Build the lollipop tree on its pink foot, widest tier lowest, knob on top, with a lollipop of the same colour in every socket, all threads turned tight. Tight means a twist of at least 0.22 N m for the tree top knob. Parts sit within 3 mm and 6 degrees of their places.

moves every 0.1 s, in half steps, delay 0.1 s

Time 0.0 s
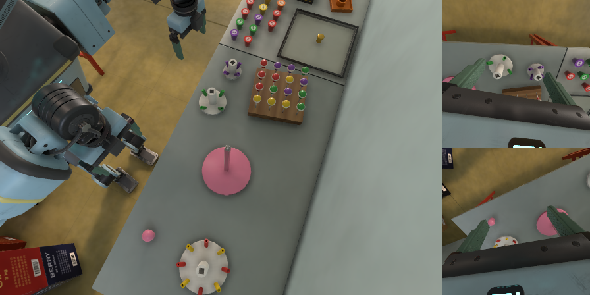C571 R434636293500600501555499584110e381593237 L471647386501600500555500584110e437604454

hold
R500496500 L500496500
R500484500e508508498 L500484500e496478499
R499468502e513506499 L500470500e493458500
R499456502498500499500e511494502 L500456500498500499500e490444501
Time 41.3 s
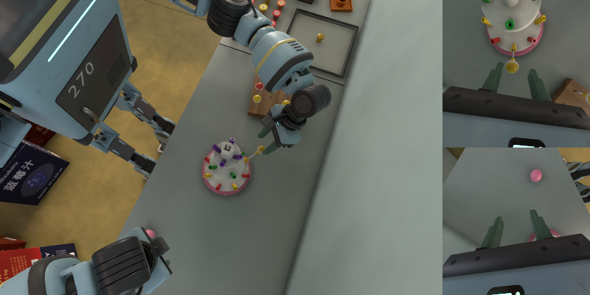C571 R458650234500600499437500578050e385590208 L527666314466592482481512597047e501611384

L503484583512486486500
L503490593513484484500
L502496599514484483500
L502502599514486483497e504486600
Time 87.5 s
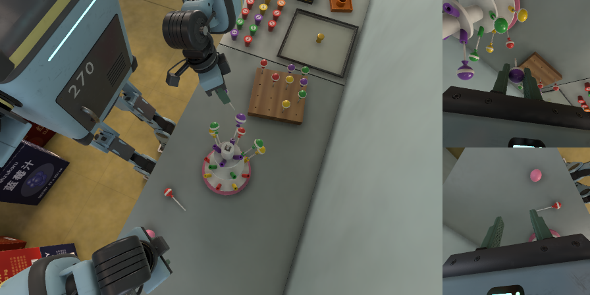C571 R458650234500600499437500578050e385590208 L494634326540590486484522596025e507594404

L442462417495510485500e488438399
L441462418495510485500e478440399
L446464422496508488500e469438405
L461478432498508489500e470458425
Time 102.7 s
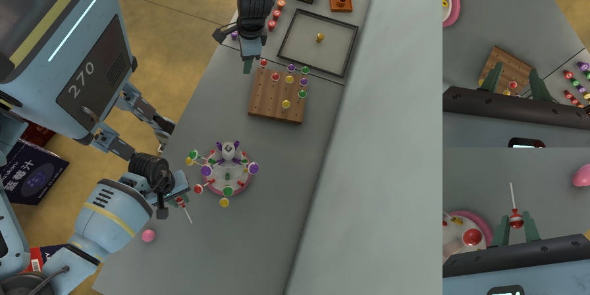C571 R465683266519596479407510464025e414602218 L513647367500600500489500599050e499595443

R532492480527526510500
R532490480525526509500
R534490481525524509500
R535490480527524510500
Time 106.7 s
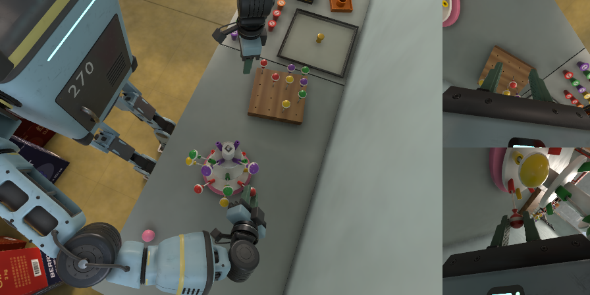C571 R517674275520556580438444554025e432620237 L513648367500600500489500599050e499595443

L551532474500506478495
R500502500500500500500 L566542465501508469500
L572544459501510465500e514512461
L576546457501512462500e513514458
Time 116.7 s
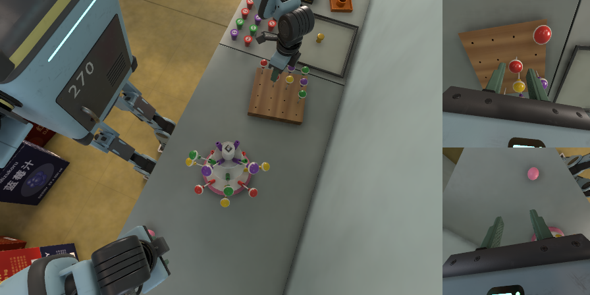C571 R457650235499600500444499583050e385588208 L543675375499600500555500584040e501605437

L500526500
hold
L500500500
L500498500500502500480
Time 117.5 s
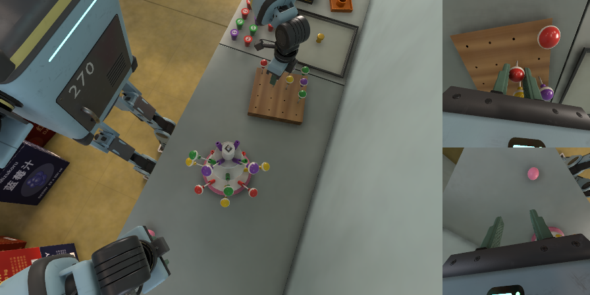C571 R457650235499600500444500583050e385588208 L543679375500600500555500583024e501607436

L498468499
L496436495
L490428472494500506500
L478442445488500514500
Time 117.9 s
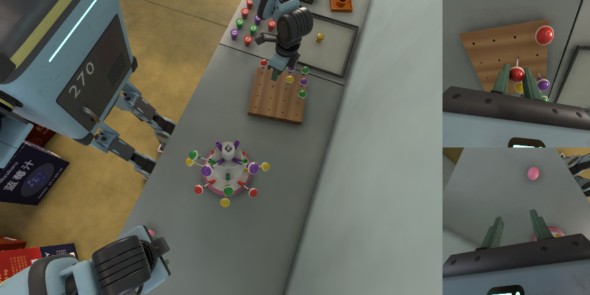C571 R457650235499600500444500583050e385588208 L541667371497600497555504583024e501603437

L469468415482500520500
L465492400479500525500e513512444
L462504394478500526500e512518438
L463502392476500525500e508522436
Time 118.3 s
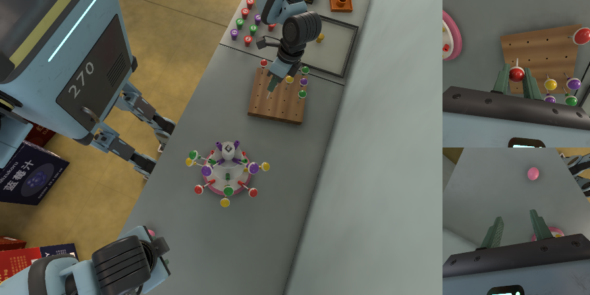C571 R458650235499600500444499583050e385588208 L534665350480596483553526581024e504605426

L460504393476500525500e504530436
L462502394475500524500e501530433
L462502394476500525500e497530431
L464504398477500523500e494530429
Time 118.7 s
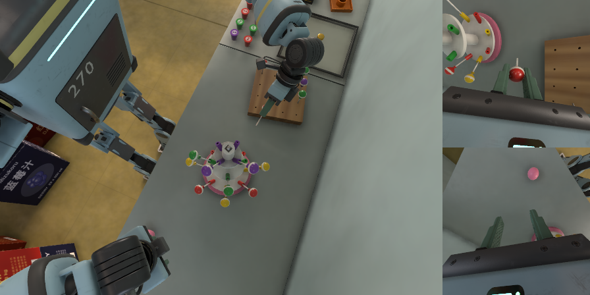C571 R457650235499600500444500583050e385588208 L527665330464588468547546575024e504611411

L468510414482500520500e492528440
L472516436487498513500
R499500502 L483514467
L495504489497500501500
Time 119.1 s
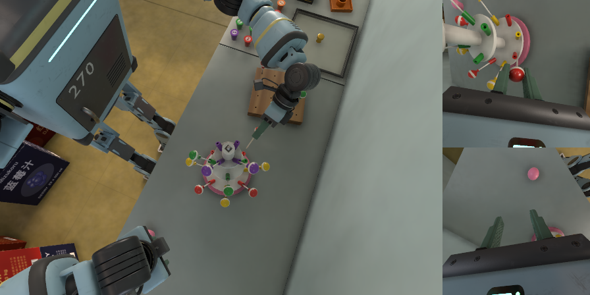C571 R457650235499600500444500583050e385588208 L521668315456580460541558570024e503616401

hold
hold
L501506496502502504500
L499510490503504507500
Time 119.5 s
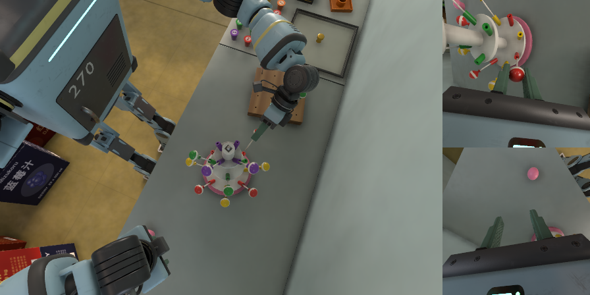C571 R457650235499600500444500583050e385588208 L521668315455580460541558570024e503616400

L496512488
L494514491502502501500
L492514495502500501500
L491514496500496500500
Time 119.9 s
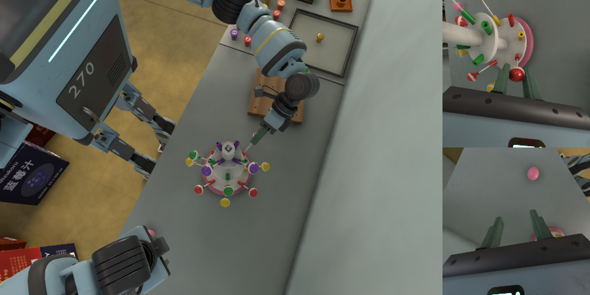C571 R457650235499600500444500583050e385588208 L520671313452579462541559570024e502617396

L490512501500492500500
L491510503500492500500
L487510501500492500500
L489514498
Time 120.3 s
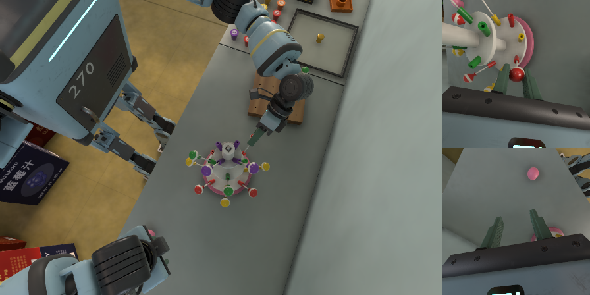C571 R457650235499600500444500583050e385588208 L518673313455579459537558572024e501619400

L492510497
L494510498502500501522
hold
L495506497500500500500
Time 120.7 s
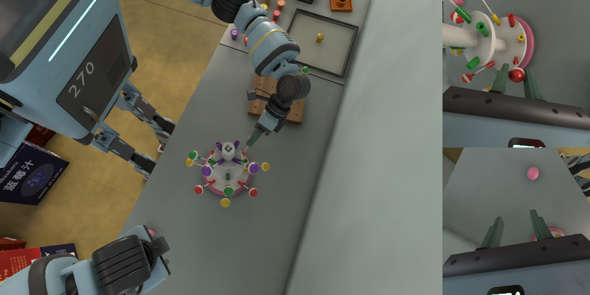C571 R457650235499600500444499583050e385588208 L517675313454579459536558573043e501620400

hold
L503494502
L516476515501500498500
L531456532502502497500
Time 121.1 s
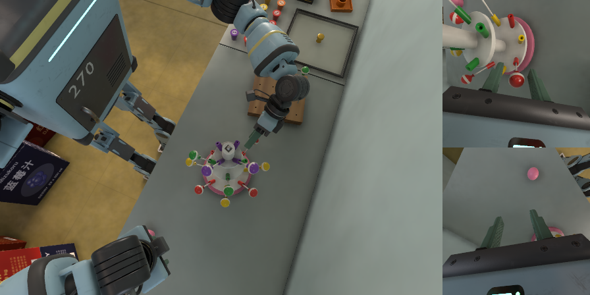C571 R457650235499600500444499583050e385588208 L519671315456580459537558573046e502619401

L545456558508506488500
L552468577512510482497e514456540
L556480589515514477500
L557488592516516475500
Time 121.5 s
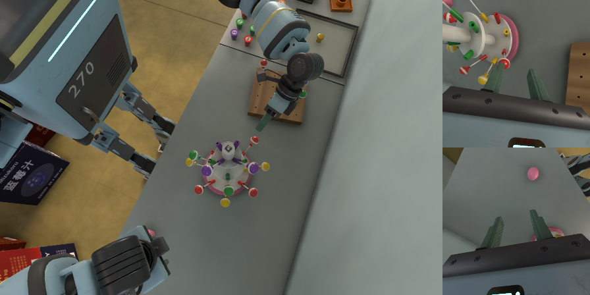C571 R457650235499600500444500583050e385588208 L530665331465589470550545574043e504611409

L556498594519516474500
L558500593519514474500
L558504593518514473500e501472542
L558508593518514473496e501474542
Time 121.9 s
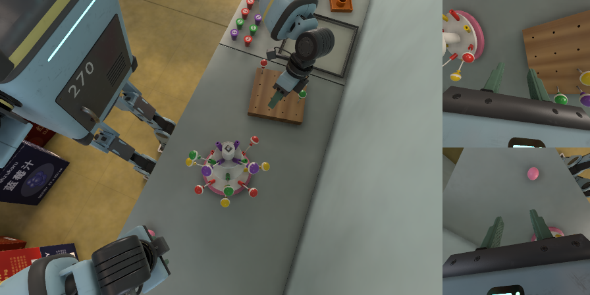C571 R457650235499600500444499583050e385588208 L541665349478596483563527573043e505606418

L558512593518516473500
L556516589518514473500
L552514577515512477500
L540514560512510482500
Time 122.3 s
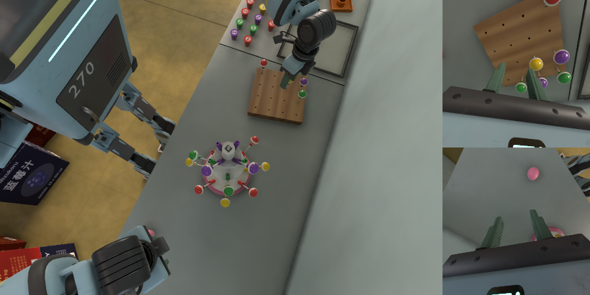C571 R457650235500600500444500583050e385588208 L553668368496600497573505568039e504603427

L523510534
L507504512504502498500
hold
hold
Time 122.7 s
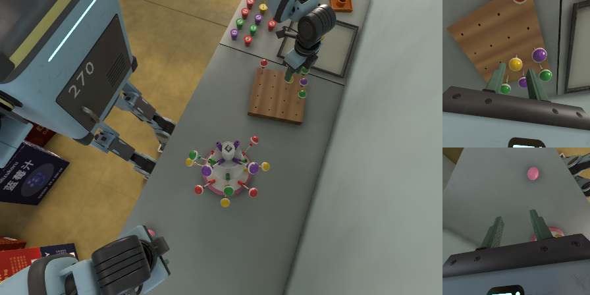C571 R457650235499600500444500583050e385588208 L556669372499600501575500566039e504603428

L498522499498500499500
L498542499
L498550499
L499540497
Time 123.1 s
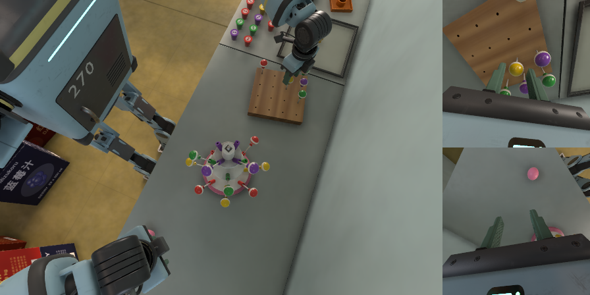C571 R457650235499600500444499583050e385588208 L555676372500600500575500566039e503607427

L498524499
L500508500
hold
L500500500500500500481
L500500500
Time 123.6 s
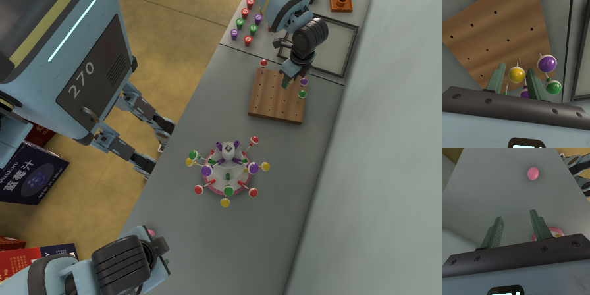C571 R457650235499600500444500583050e385588208 L555679372500600500575500566039e503608427

hold
hold
L500494500e501490503
L498466499500500500494e502476508
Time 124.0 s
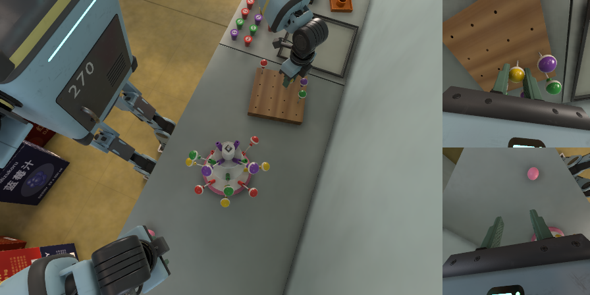C571 R457650235499600500444499583050e385588208 L555679372500600500575500566025e503608427

L495436497498500499500
L476430482493500500500
L454444465487500501500
L432468446481500504500
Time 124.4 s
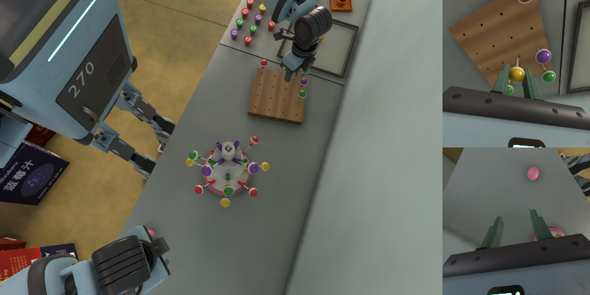C571 R457650235499600500444499583050e385588208 L550666368501600495575503566025e503602431

L421490434473500504500
L415504430472502503500e490514522
L413504431472502503500e492514519
L415500430472500503500e491518513
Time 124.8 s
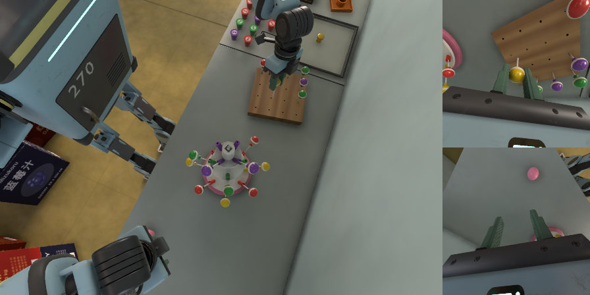C571 R457650235499600500444499583050e385588208 L535665355499598478575515564025e501605436

L413504431473500504500e492524509
L416498428472502503500e493522503
L413504431472502503500e494528498
L415500430472502503500e494528494
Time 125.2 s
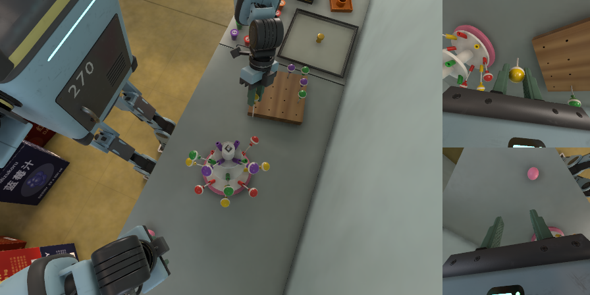C571 R457650235499600500444499583050e385588208 L517666340497591459575529559025e499610437

L418502432473502504500e495530489
L434510440479500503500
L454516453484500502500
L477512473
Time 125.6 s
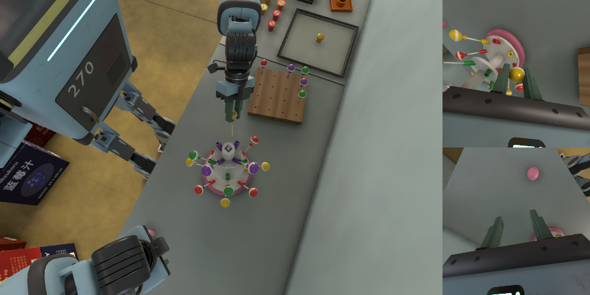C571 R457650235499600500444499583050e385588208 L502667326495583444575540553025e499616434

hold
hold
L502500501500500500500
L502502501
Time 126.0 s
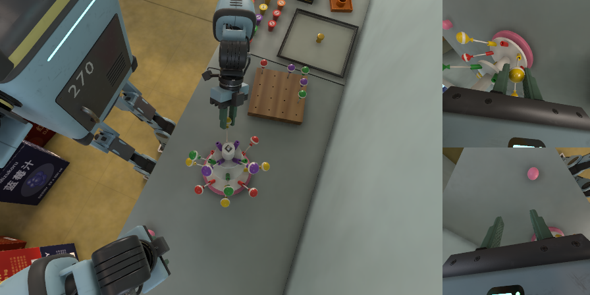C571 R457650235499600500444500583050e385588208 L500668324495582442575541552025e499617433

L505506496499502502500
L509510494498502503500
L508512491499502504500
L505514489
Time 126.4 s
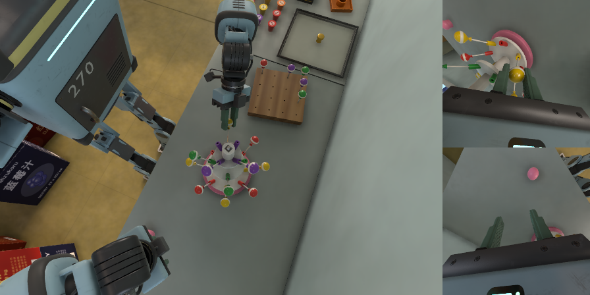C571 R457650235499600500444500583050e385588208 L501670323492581442575543550025e498618432

L500516488
L497516491500498500500
L494512494500494500500
L492510495500490500500
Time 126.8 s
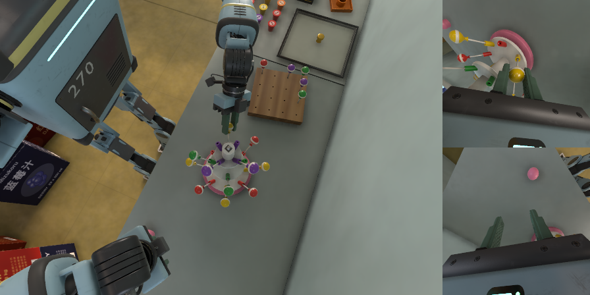C571 R457650235499600500444499583050e385588208 L501673321493581442574543552025e498620430

L491512492500492500500
L493514488500496500500
hold
L499504497499500502522
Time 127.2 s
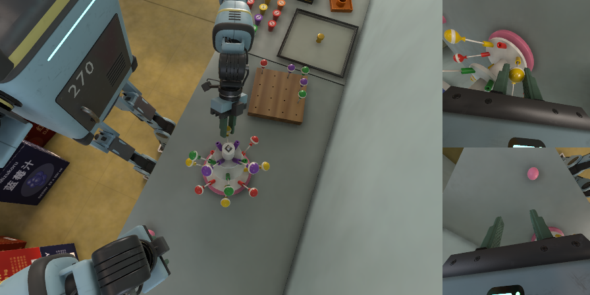C571 R457650235499600500444500583050e385588208 L500675320496581442572543555025e498622428

hold
hold
hold
L501496503
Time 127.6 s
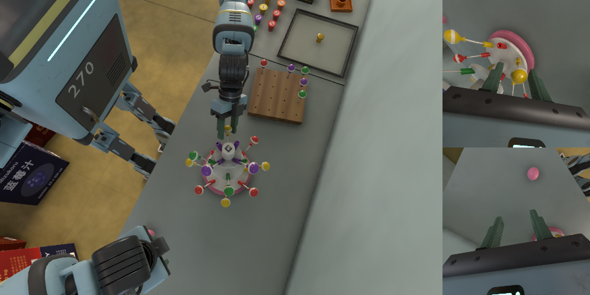C571 R457650235499600500444499583050e385588208 L500675319495581441572544555047e498622428

L504476519
L510456540503500499500
L522456565511500498500e503454547
L537468579518500498497e503450547
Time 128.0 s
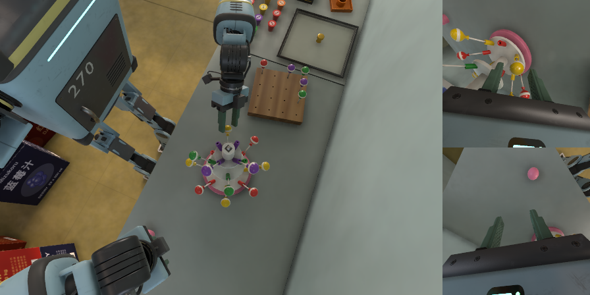C571 R457650235499600500444500583050e385588208 L502669327496583444572541556047e498617435

L546480587523502498500
L546488590525502498500
L549490589525502498500
L548496591525502498500
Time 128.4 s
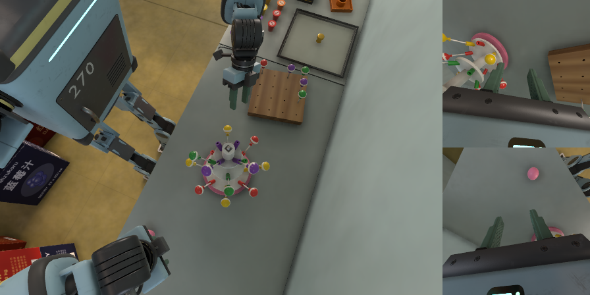C571 R457650235500600500444500583050e385588208 L511665346497591459573530562044e497609444

L550500592525502498500
L550502592527500499497e491474525
L550506592527500499500e493476522
L548510591527502496500e492482519
